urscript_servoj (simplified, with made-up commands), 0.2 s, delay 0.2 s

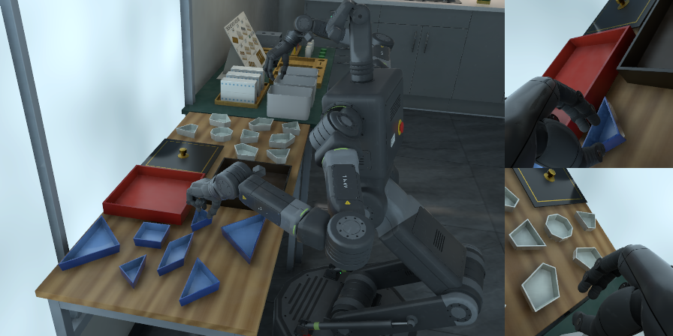R joints 135 80 -109 101 114 -70 -24, 469 -371 201, 0 0 -100, 71 70 0, 22, tips 15 28 125, 23 65 126, 6 65 125, -10 40 66, -21 39 60. L joints 132 123 -122 133 84 -49 -12, 350 384 55, 20 -8 -98, -90 38 -21, 20, tips 15 -29 124, 24 -64 126, 6 -65 125, -10 -40 66, -22 -39 60. Torso joints 174. Base. Camera -221 1313 797, 37 -79 -49, -90 -43 2
right: servoj([2.3590, 1.3988, -1.9069, 1.7668, 1.9817, -1.2183, -0.4235])
right: rq_move(197)
right: set_thumb([0.015, 0.028, 0.125])
right: set_index([0.023, 0.065, 0.126])
right: set_middle([0.006, 0.065, 0.125])
right: set_ring([-0.010, 0.040, 0.066])
right: set_little([-0.021, 0.039, 0.060])
left: servoj([2.3008, 2.1386, -2.1368, 2.3196, 1.4597, -0.8555, -0.2079])
left: rq_move(202)
left: set_thumb([0.015, -0.029, 0.124])
left: set_index([0.024, -0.064, 0.126])
left: set_middle([0.006, -0.065, 0.125])
left: set_ring([-0.010, -0.040, 0.066])
left: set_little([-0.022, -0.039, 0.060])
set_torso([0.174])
set_base([0.000, 0.000, 0.0000])

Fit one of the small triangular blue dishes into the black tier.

right: servoj([2.3605, 1.3990, -1.9059, 1.7670, 1.9819, -1.2200, -0.4229])
right: rq_move(196)
right: set_index([0.024, 0.065, 0.126])
right: set_middle([0.006, 0.065, 0.126])
left: servoj([2.2991, 2.1412, -2.2220, 2.2921, 1.4298, -0.7899, -0.2489])
left: rq_move(244)
left: set_thumb([0.015, -0.036, 0.124])
left: set_index([0.024, -0.054, 0.125])
left: set_middle([0.006, -0.056, 0.125])
left: set_little([-0.020, -0.039, 0.060])
